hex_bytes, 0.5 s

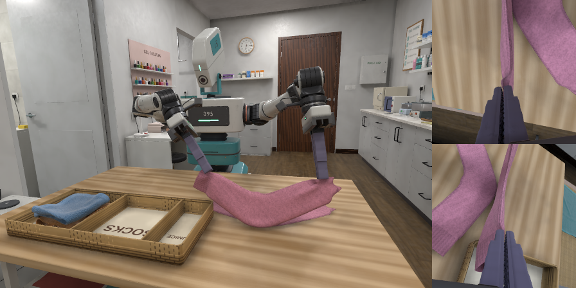R -32 204 692, 49 76 -42, -16 -39 -90, 2. L 267 208 620, 3 94 -34, 15 33 93, 2. Base. Camera 1137, -1 19 98, 100 3 0

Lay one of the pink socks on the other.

6F73B2984AD96F496AF81829C28A185558A5801F6B800800800
